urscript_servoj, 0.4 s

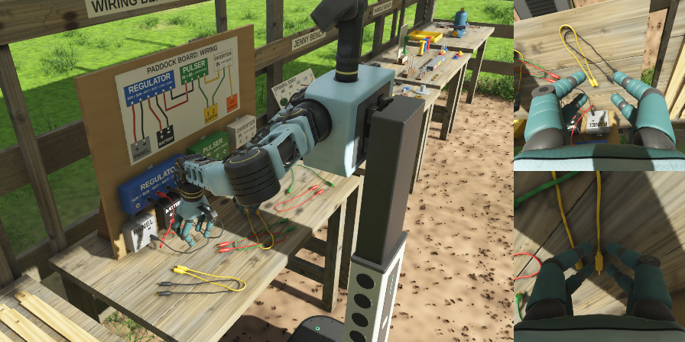R joints 63 10 -108 73 68 -62 25, 414 -10 42, 0 0 -100, 67 74 0, 19, tips 19 -17 131, 19 18 131, -19 18 131, -19 -17 131. L joints 69 109 -92 134 78 -66 -72, 296 402 236, 7 -1 -100, 17 99 0, 35, tips 19 26 131, 19 -26 131, -19 -26 131, -19 26 131. Torso joints 857. Base. Camera -411 1101 992, 50 -71 -49, -82 -57 -2
servoj([1.0986, 0.1758, -1.8822, 1.2826, 1.1882, -1.0883, 0.4438]) # right
rq_move(212) # right
set_thumb([0.019, -0.017, 0.131]) # right
set_index([0.019, 0.018, 0.131]) # right
set_middle([-0.019, 0.018, 0.131]) # right
set_ring([-0.019, -0.017, 0.131]) # right
servoj([1.2043, 1.8957, -1.5972, 2.3335, 1.3625, -1.1585, -1.2627]) # left
rq_move(174) # left
set_thumb([0.019, 0.026, 0.131]) # left
set_index([0.019, -0.026, 0.131]) # left
set_middle([-0.019, -0.026, 0.131]) # left
set_ring([-0.019, 0.026, 0.131]) # left
set_torso([0.857])
set_base([0.000, 0.000, 0.0000])

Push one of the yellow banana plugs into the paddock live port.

servoj([1.0427, 0.1392, -1.8908, 1.1850, 1.1704, -1.0417, 0.4086]) # right
rq_move(222) # right
set_thumb([0.019, -0.015, 0.131]) # right
set_index([0.019, 0.016, 0.131]) # right
set_middle([-0.019, 0.016, 0.131]) # right
set_ring([-0.019, -0.016, 0.131]) # right
servoj([1.2042, 1.8962, -1.5973, 2.3329, 1.3631, -1.1582, -1.2639]) # left
set_thumb([0.019, 0.025, 0.131]) # left
set_base([0.000, 0.000, -0.0001])
